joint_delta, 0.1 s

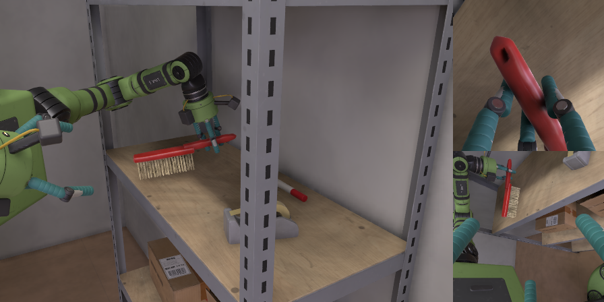R joints 45 47 -7 144 -74 73 29, 322 -57 235, 18 91 -38, 86 -34 -39, 102. L joints -37 84 57 116 -102 100 47, 388 485 92, 25 19 -95, 48 -88 -5, 32. Torso joints 870. Camera 689 -530 462, -24 91 -34, 97 25 0

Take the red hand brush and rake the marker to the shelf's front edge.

R499500501500501500499500 L495548474465496483667490
